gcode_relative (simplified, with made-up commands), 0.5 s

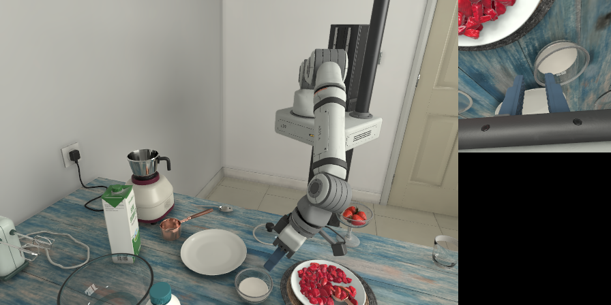R 660 382 70, 32 -34 -89, 92 34 20, 26. Camera 1085 751 586, -57 -72 -39, -79 62 1

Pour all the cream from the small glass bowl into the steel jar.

G91 G1 X12.6 Y-14.7 Z-34.5
